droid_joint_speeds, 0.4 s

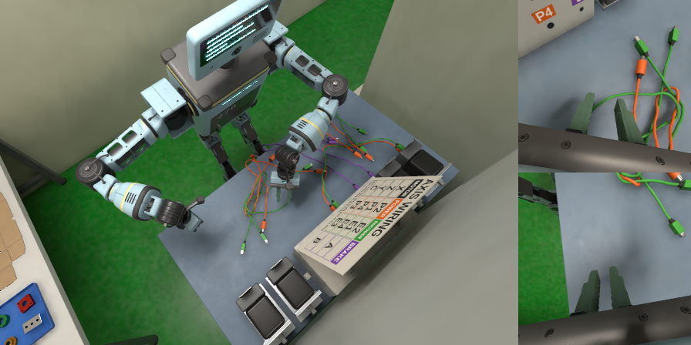R joints 104 88 -82 117 101 -85 -72, 369 -417 144, -4 21 -98, 98 17 0, 15. L joints 112 9 -104 93 67 -53 46, 513 -97 88, 33 -37 -87, -75 -67 0, 31. Torso joints 440. Base. Camera 807 -381 1198, -37 23 -90, 64 76 -7

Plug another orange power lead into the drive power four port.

[0.00, 0.00, 0.00, -0.01, 0.00, 0.00, -0.01, 0.86, 0.00, -0.01, 0.00, -0.02, 0.00, 0.00, -0.01, 0.72, 0.000, 0.000, -0.072, 0.000]
